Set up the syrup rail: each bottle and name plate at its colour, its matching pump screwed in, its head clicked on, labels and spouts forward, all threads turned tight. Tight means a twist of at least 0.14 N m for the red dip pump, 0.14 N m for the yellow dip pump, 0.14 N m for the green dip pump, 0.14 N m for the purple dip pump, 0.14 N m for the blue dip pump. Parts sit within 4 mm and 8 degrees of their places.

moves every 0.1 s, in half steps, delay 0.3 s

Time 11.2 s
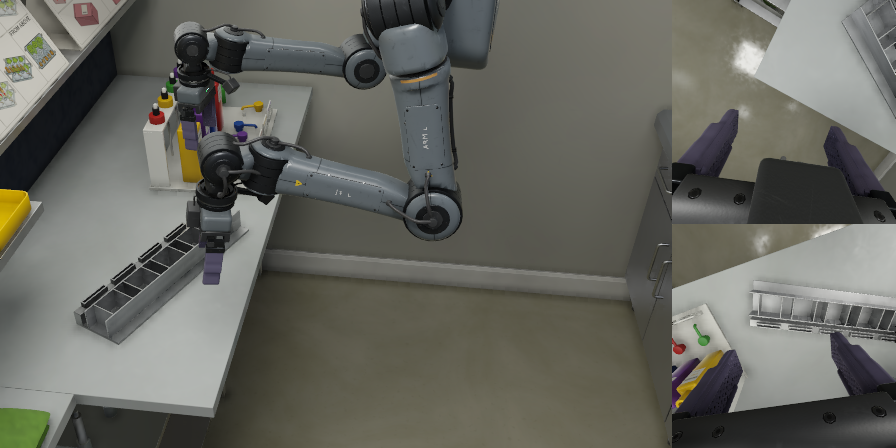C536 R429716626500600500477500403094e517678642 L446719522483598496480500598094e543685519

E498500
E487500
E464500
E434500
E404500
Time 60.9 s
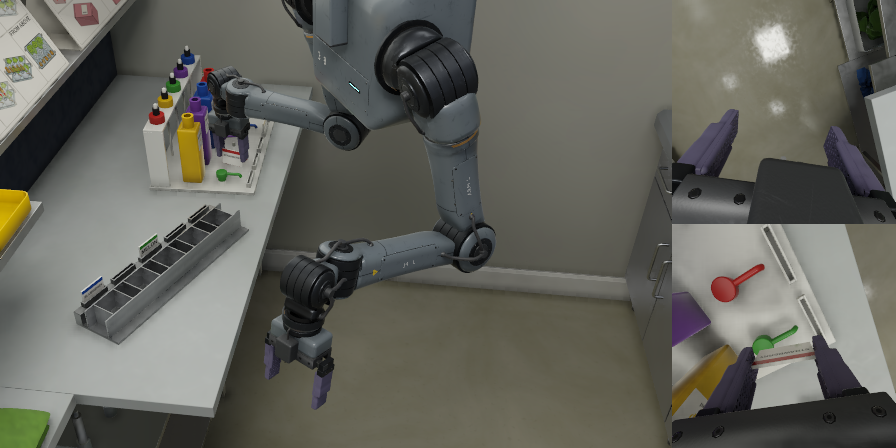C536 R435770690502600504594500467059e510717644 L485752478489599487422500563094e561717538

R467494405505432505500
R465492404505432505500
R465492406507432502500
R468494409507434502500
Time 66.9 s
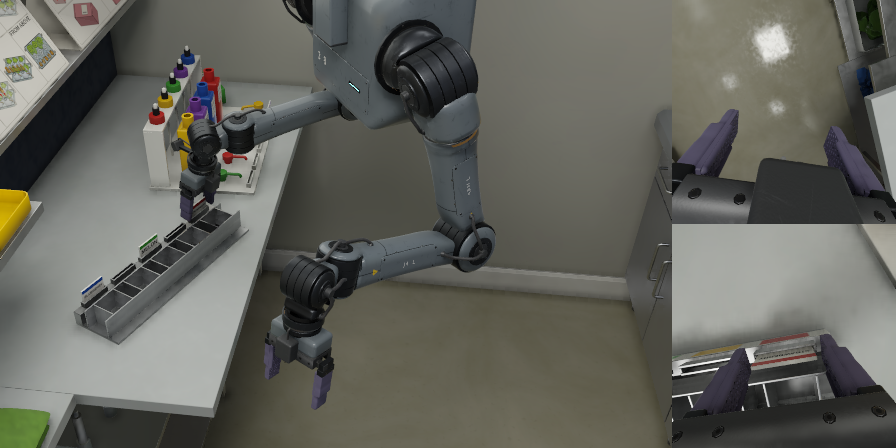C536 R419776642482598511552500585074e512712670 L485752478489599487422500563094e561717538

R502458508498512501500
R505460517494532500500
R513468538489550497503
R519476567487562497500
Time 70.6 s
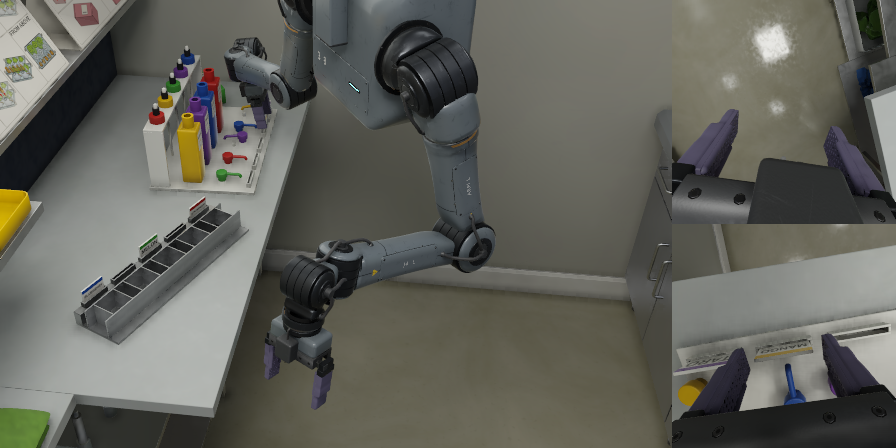C536 R452780757517599498492500400077e477711681 L485752478489599487422500563094e561717538

hold
R502500499501500498460
R500500500501500498460
R500500500500500500460
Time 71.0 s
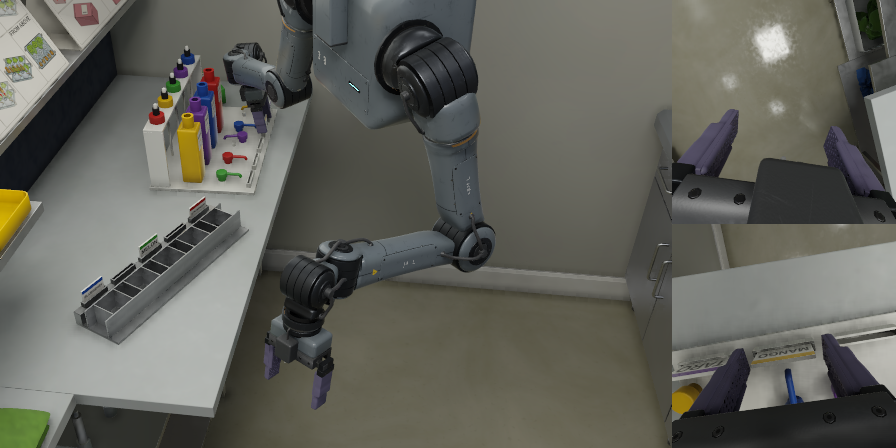C536 R452782757517599499492500400077e474711681 L485752478489599487422500563094e561717538

hold
R500500500500500500460
R500500500500500500460
R500500500500500500490
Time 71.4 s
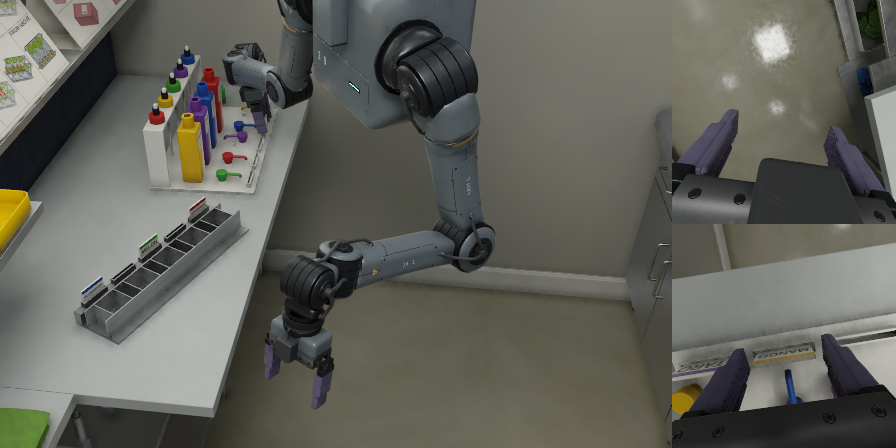C536 R452782757518598499492500400071e475711681 L485752478489599487422500563094e561717538

R500500500500500500490
R500500500500500500490
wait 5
R500482500500498500500
R499466496498492501500
R495462483497474503500
R490466463493456506500
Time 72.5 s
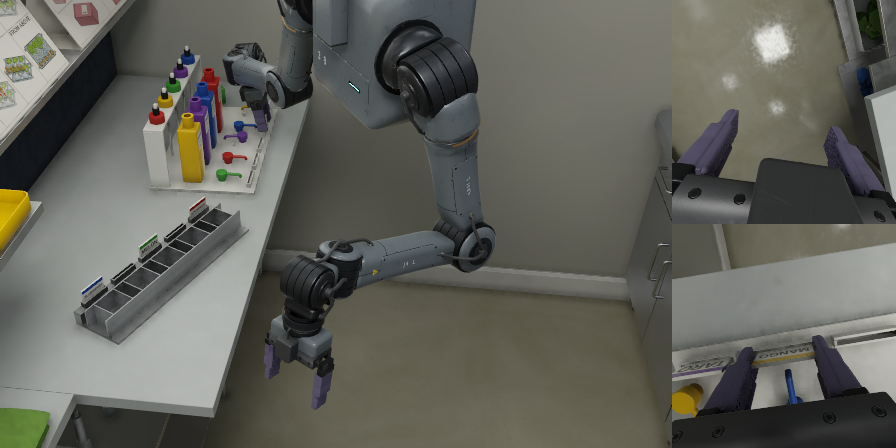C536 R452782757518598499492500400059e475711681 L485752478489599487422500563094e561717538

R481472435491446507500
R475478411493444506500
R472484400496448507500
R473488396495452505500
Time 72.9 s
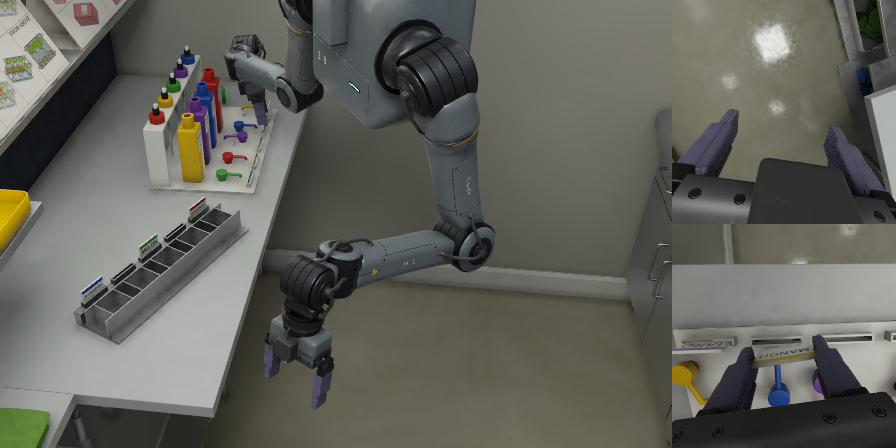C536 R451774754516599500511498401059e482713678 L485752478489599487422500563094e561717538

R471488396495452505500
R471490398495452505500e540506451
R471490398495452505500
R472488400497452505500
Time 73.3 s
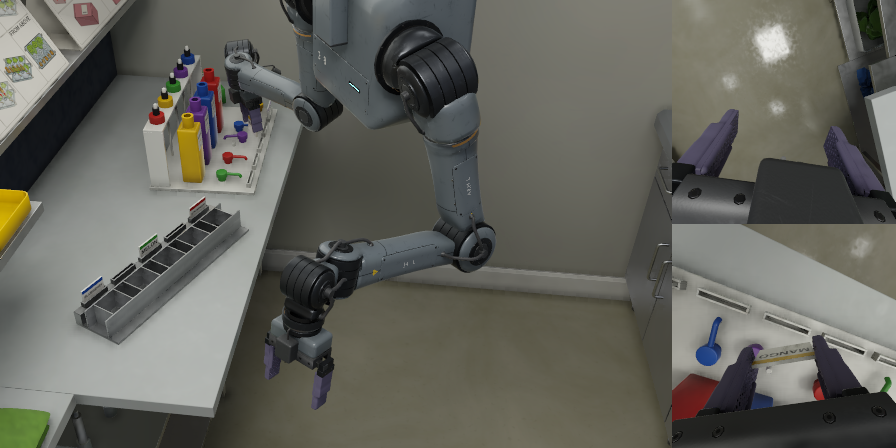C536 R445770733511599502549496413059e494717664 L486752478489598486422500563094e561717538

R469488399499450504500
R469488399499450504500
R469488399499452504500
R468486401499452504500
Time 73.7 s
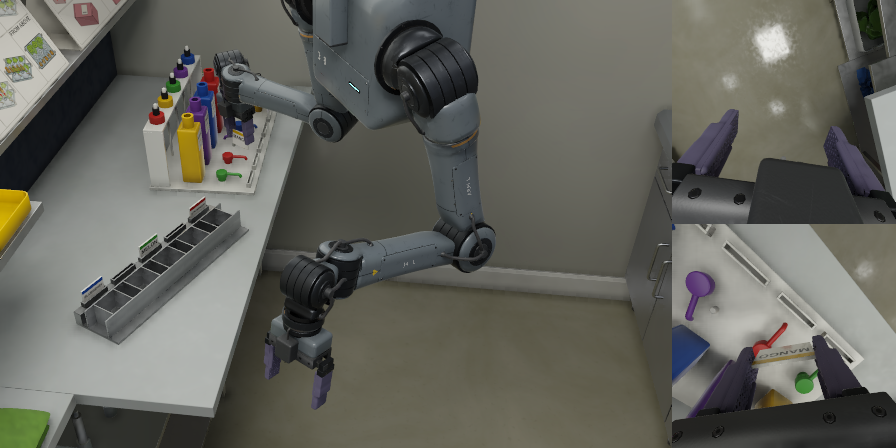C536 R438768710506600503578497437059e503718654 L486752478489599487422500563094e561717538

R466486402499452504500
R466486402501452504500e519492515
R463488400501452504500e511494530
R464488402501452504500
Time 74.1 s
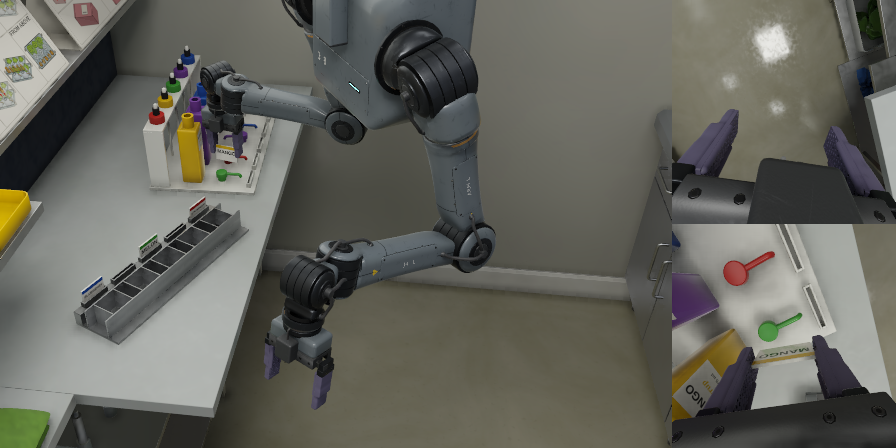C536 R432765688502600505596500471059e511716650 L486752478489599487422500563094e561717538

R464490402503452503500
R462492401503450503500
R462496401503450503500
R462500401503450503500
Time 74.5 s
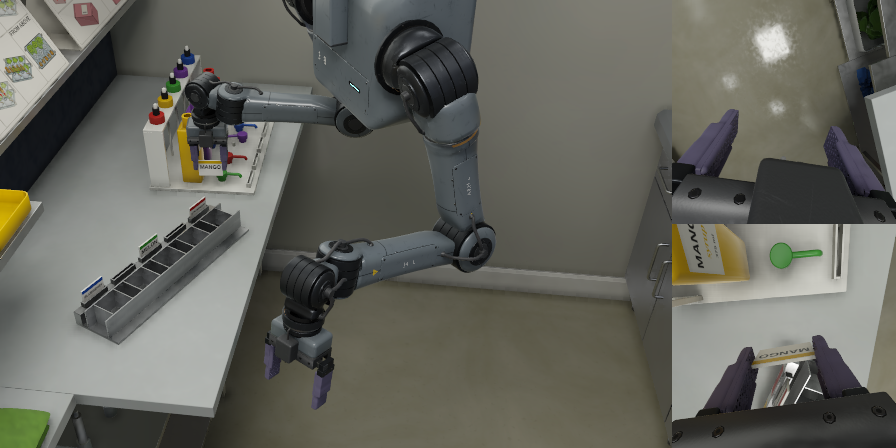C536 R424762666497600506600502507059e514715656 L486752478489599487422500563094e561717538

R460506403505446503500
R461514405507444502500
R466528418507442502500
R472540439507442502500
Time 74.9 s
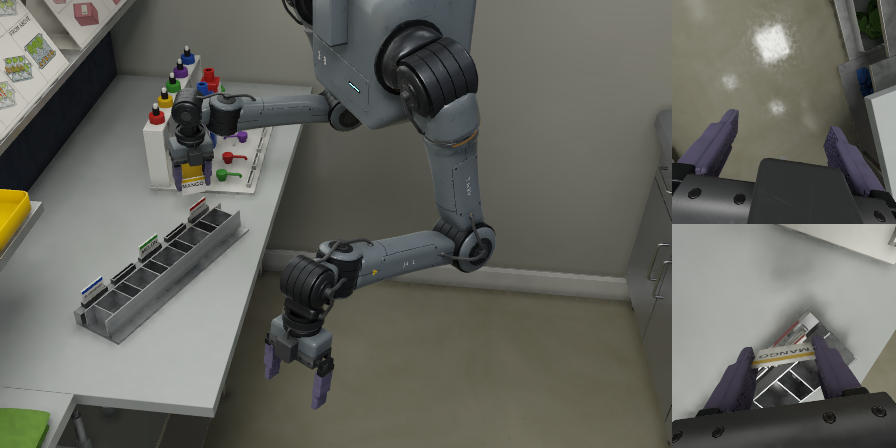C536 R416761643492599507589503545059e506716663 L485752478489599487422500563094e561717538

R484538467507456502500
R492530488505472503500
R496516499502486501500
R498506501500496500500
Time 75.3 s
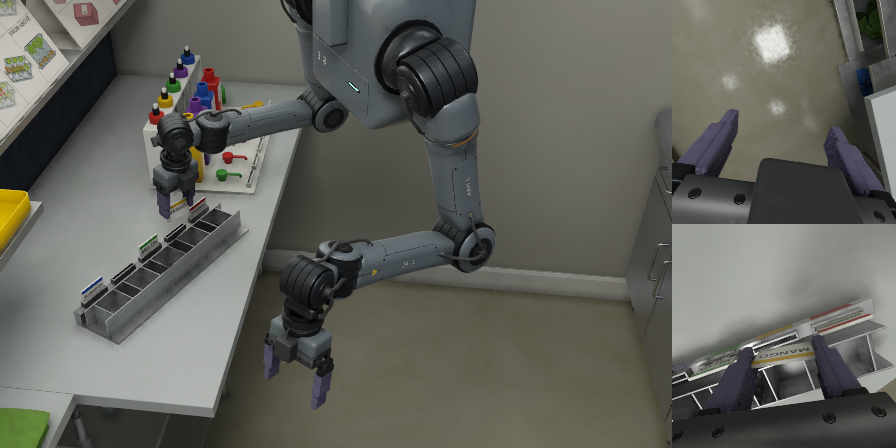C536 R409767625488599509562501579059e495717664 L485752478489598486422500563094e561717538

hold
R499500502
R499500502
R498504501501500502500
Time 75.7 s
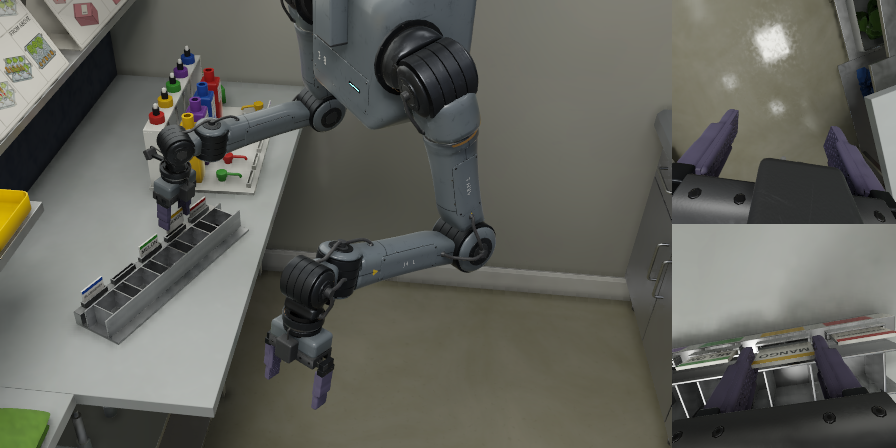C536 R408771624485599509551500586059e494717665 L486752478489599487422500563094e561717538

R499510496499500502500
R499510498
R500506500
R498502501
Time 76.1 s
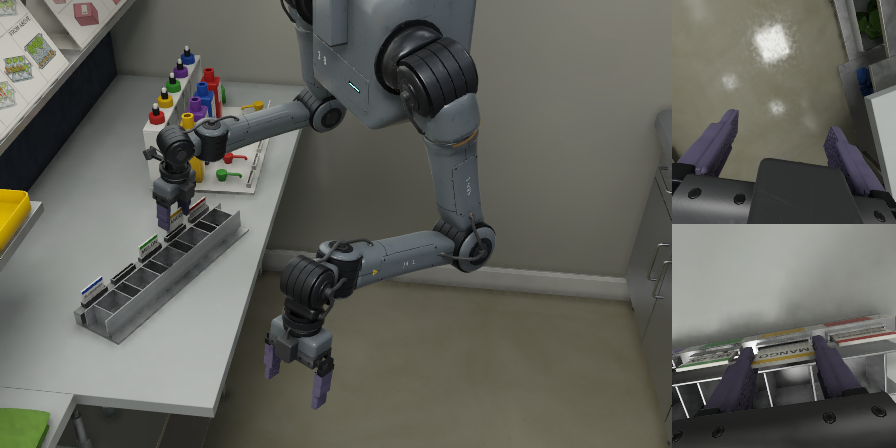C536 R408771624485598509551500586059e494717665 L485752478489599487422500563094e561717538

R496500501
R496500501
R497500503
R497500503
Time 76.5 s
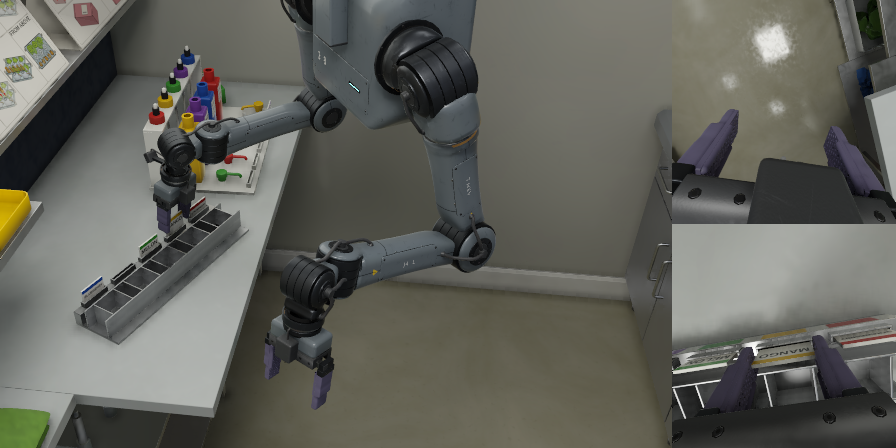C536 R408773624485598509551501586059e494717665 L485752478489599487422500563094e561717538

hold
R497502503
R496504501
R498506501
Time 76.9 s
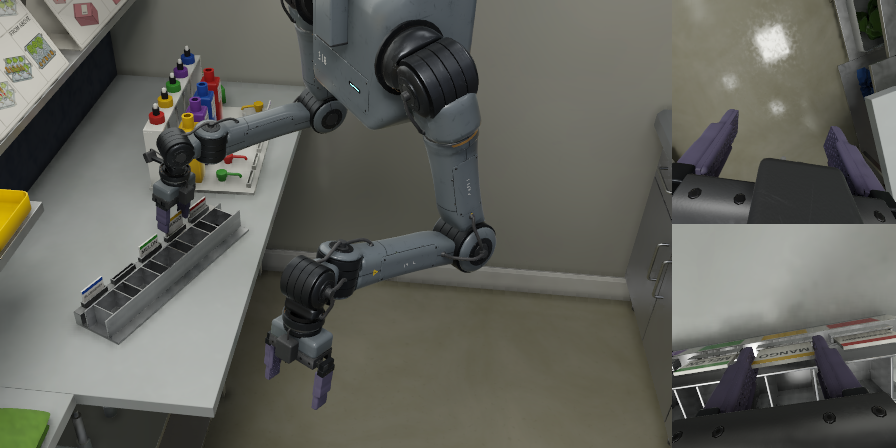C536 R408773624485599508551501586059e495717664 L486752477489599487422500563094e561717538

R498508501501500502500
R500510500
R499510502
R499508502
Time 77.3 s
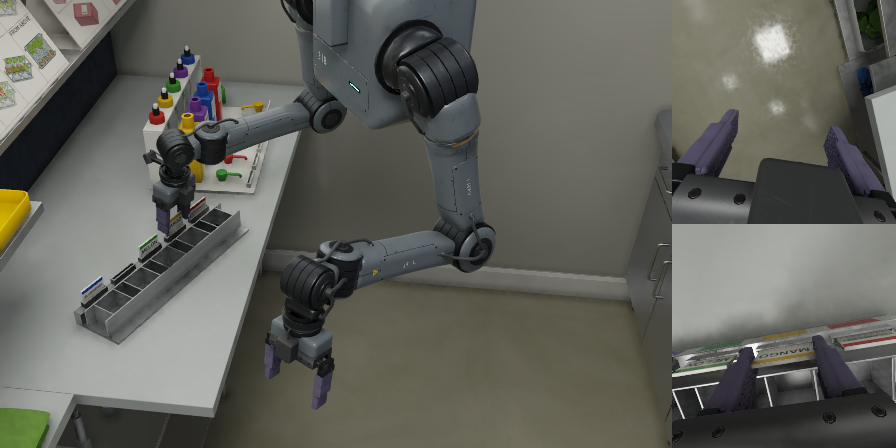C536 R408773624485599508551500586059e494717664 L486752478489599487422500563094e561717538

R498506501
hold
hold
R498500501501500502515
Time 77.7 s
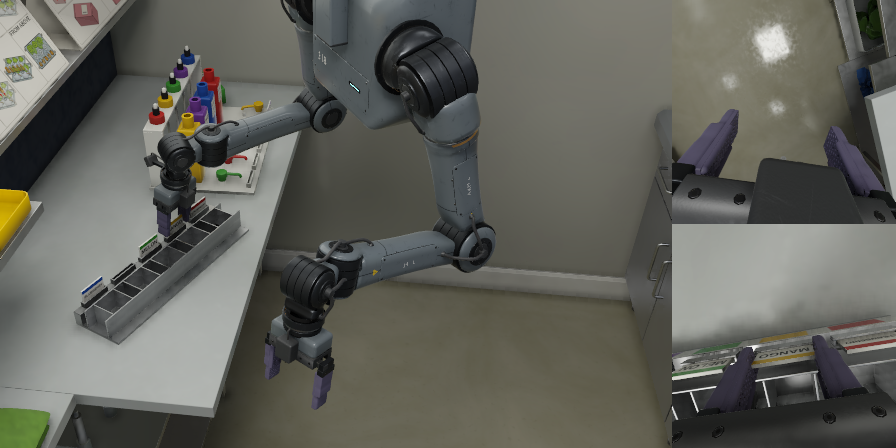C536 R408776624485598508551501586059e494717664 L486752478489599487422500563094e561717538

hold
hold
R498500501500500500500
hold
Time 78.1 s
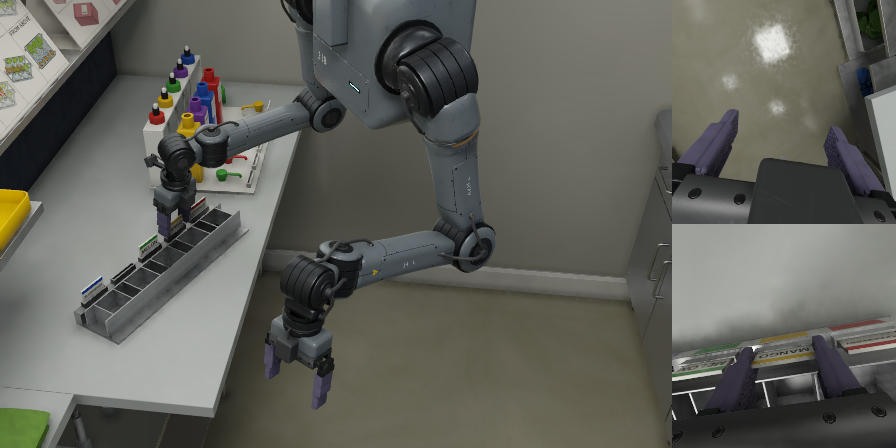C536 R408776624484598509551501586059e494717665 L486752478489599487422500563094e561717538

hold
R502498499
R500480500
R501460502500502500500
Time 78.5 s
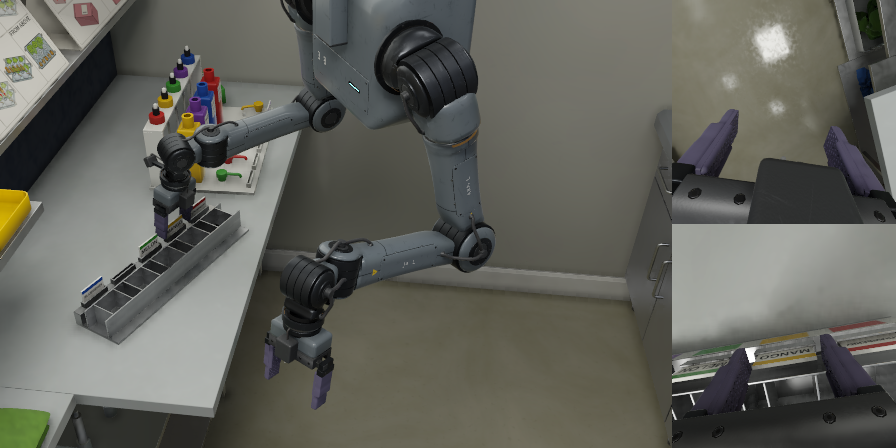C536 R407776624484598509551501586074e494717665 L485752478489599487422500563094e561717538

R505458511496518499500
R511466526493536498503
R525474551493548498500
R533480578491552498500e552492500
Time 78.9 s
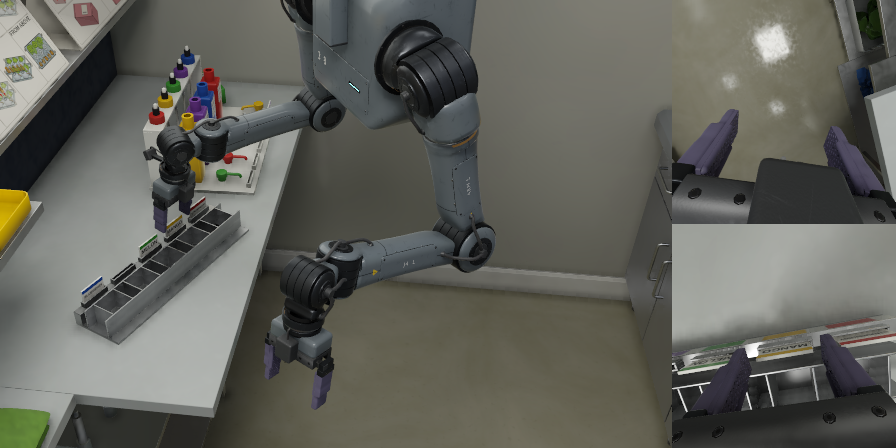C536 R408770624484598509553501585074e494717665 L485752478489599487422500563094e561717538

R537488593493550498500e561492487
R539494595495546497500e561492472
R537496595495542497500e552492464
R536498598495540497500e540494458
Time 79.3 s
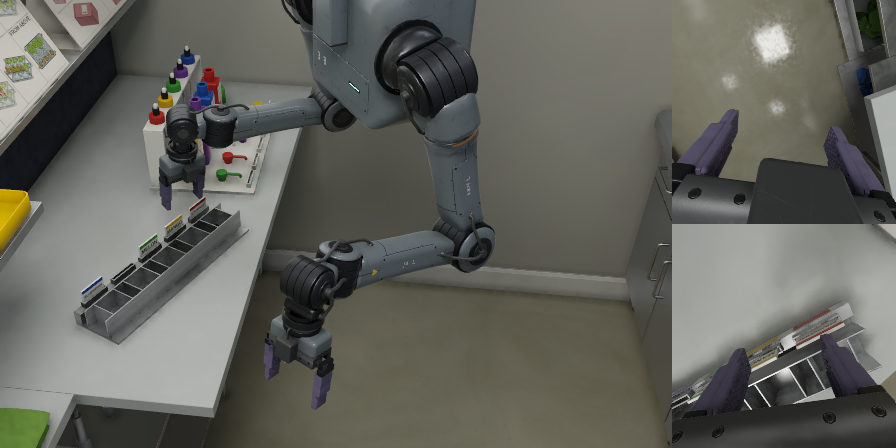C536 R413765638489599507580505560078e502716664 L485752478489599487422500563094e561717538

R535500600497542497500
R535500600497542497500
R534500598497542497500
R534500598497542497500
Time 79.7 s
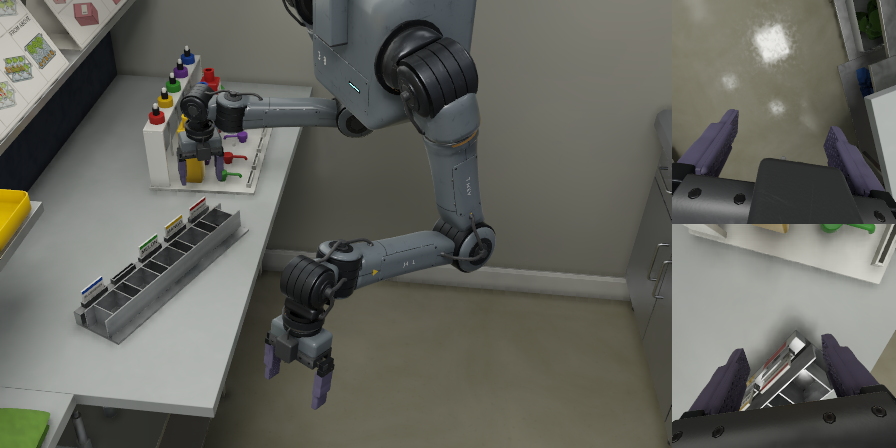C536 R422764659493600506595505531077e514715655 L486752478489599487422500563094e561717538

R530500600499542496500
R528500600499544496500
R527500603499544496500
R529502602501544496500
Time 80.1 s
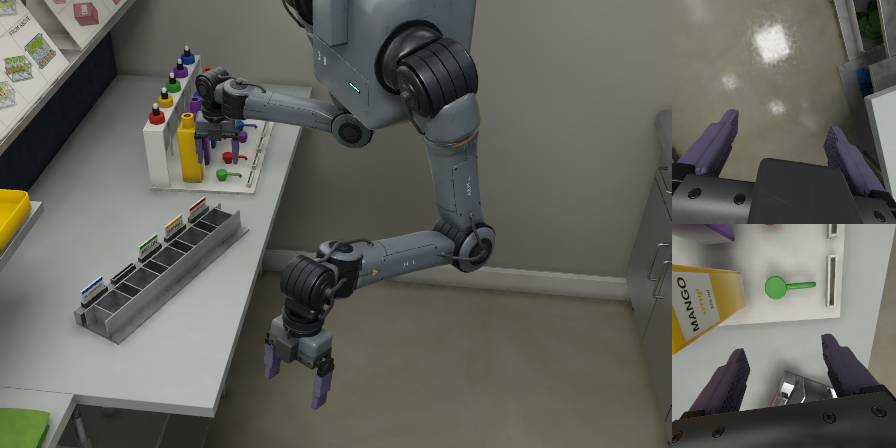C536 R429764681497600504600503498077e514715645 L486752478489598487422500563094e561717538

R527502603501544496500
R525502603501544496500
R523504602501544496500e462502556
R523504602501544496500
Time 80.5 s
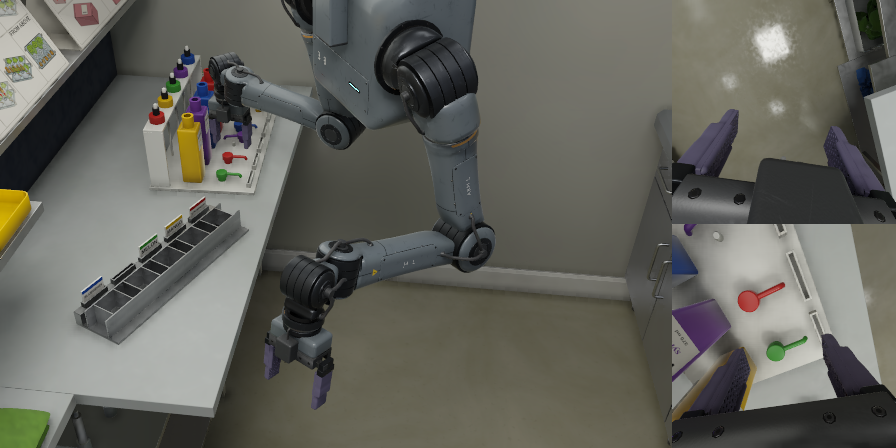C536 R436764703501600503594500465077e506718646 L485752478489599487422500563094e561717538

R523502602501544496500
R523502602503542495500
R523502602503542495500
R523502602503542495500
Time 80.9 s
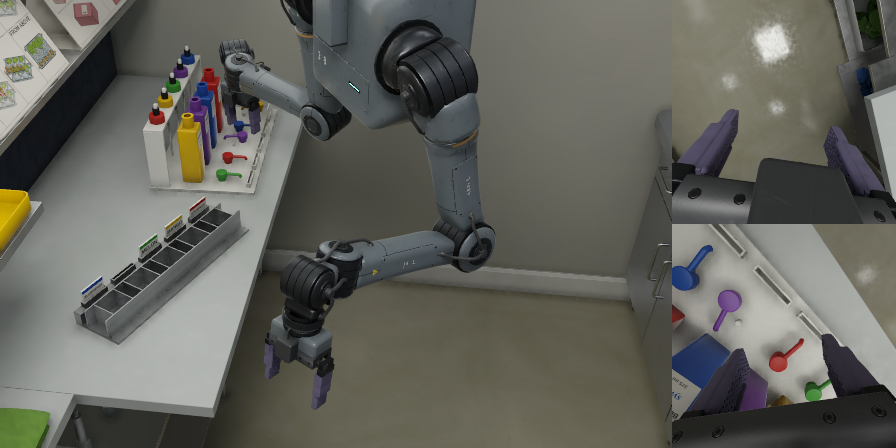C536 R441765726505600502576497436077e497718657 L486752478489599487422500563094e561717538

R521500602503540495500
R523500602505540495500
R523502602505542495500
R524506601505546495500
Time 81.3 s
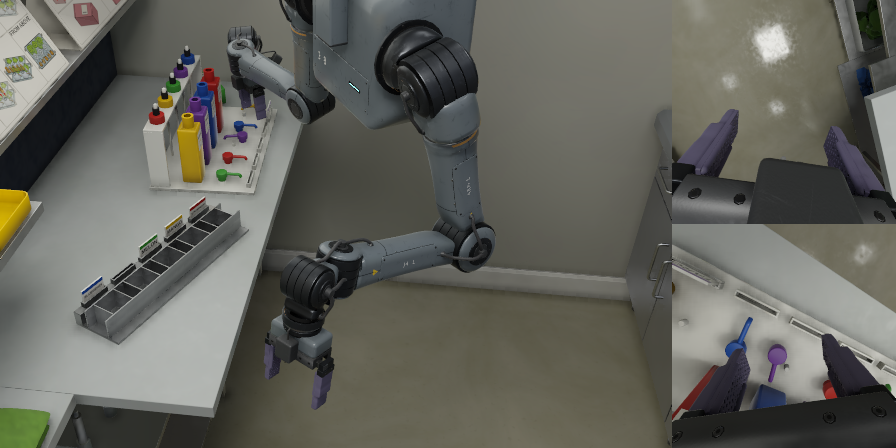C536 R446765748509600501552496415077e488716671 L486752478489599487422500563094e561717538

R522512592507550494500
R517518576508550492500
R511520545507540494500e457456547
R505516519505528496500
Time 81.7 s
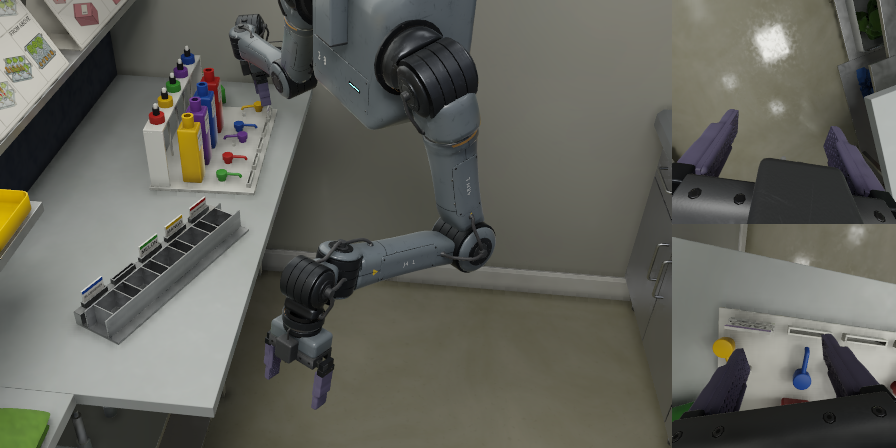C536 R451767770513599499520496402077e477708688 L485752478489599487422500563094e561717538

R501512504503514497500
hold
hold
hold
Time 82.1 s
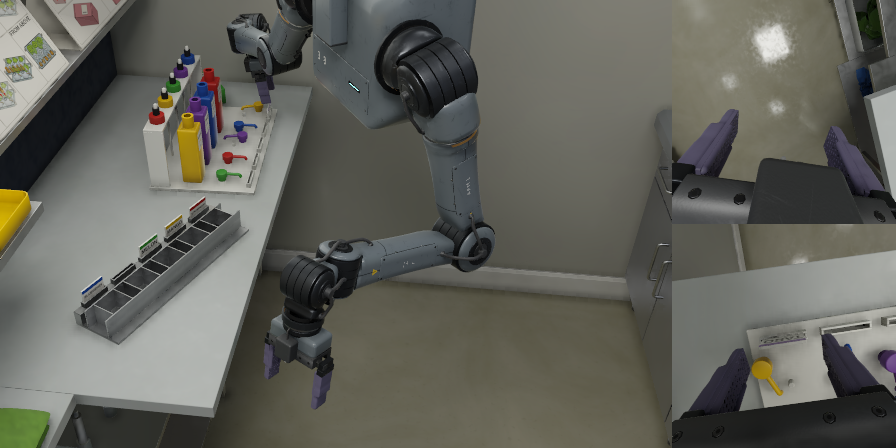C536 R453770779517599498493500400077e468698698 L485752478489599487422500563094e561717538

R503520503
R505542505
R501546502
R498540501
R500530500
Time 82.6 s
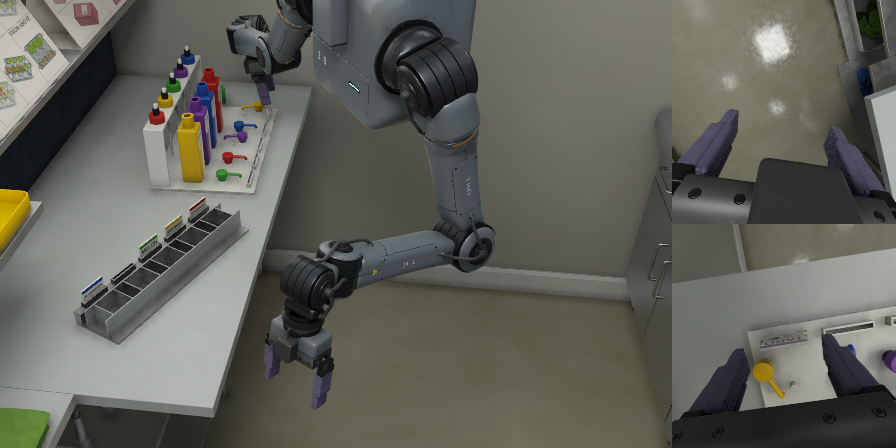C536 R454772779517598499492500400077e467698699 L485752478489599487422500563094e561717538

R500518500
hold
R500502500500502500500
R500500500500502500460
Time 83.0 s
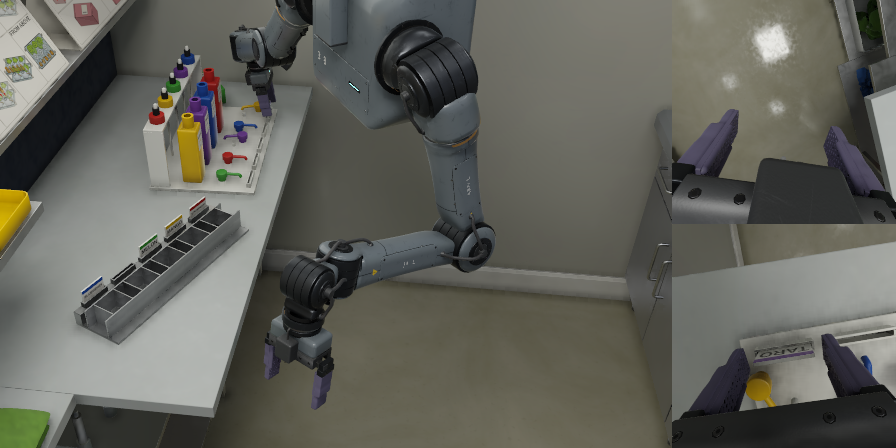C536 R454781779517598499493500400077e465695701 L485752478489599487422500563094e561717538

R500500500500500500460
R500500500500500500460
hold
R501500502500500500460
